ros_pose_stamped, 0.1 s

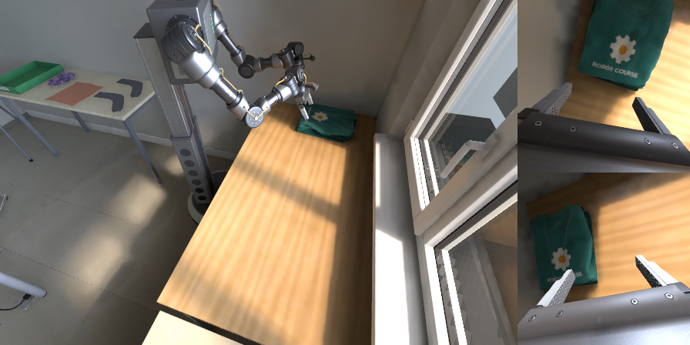R 584 -38 243, 42 -3 -91, -35 -93 -13, 110. L 595 237 242, 27 -8 -96, -32 -95 -1, 110. Base. Camera 301 -1111 963, 0 66 -75, 100 -4 -3
right_pose: {position: {x: 0.5843, y: -0.0379, z: 0.2426}, orientation: {x: -0.958, y: 0.189, z: -0.215, w: 0.026}}
right_gripper: {position: 0.1098}
left_pose: {position: {x: 0.5950, y: 0.2373, z: 0.2419}, orientation: {x: 0.977, y: -0.160, z: 0.142, w: 0.016}}
left_gripper: {position: 0.1100}
base: {forward: 0.0000, left: 0.0000, turn_left: 0.000}

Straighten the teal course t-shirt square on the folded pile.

right_pose: {position: {x: 0.5880, y: -0.0375, z: 0.2403}, orientation: {x: -0.958, y: 0.189, z: -0.213, w: 0.025}}
left_pose: {position: {x: 0.5989, y: 0.2380, z: 0.2392}, orientation: {x: 0.977, y: -0.159, z: 0.139, w: 0.017}}
base: {forward: -0.0264, left: -0.0001, turn_left: 0.003}
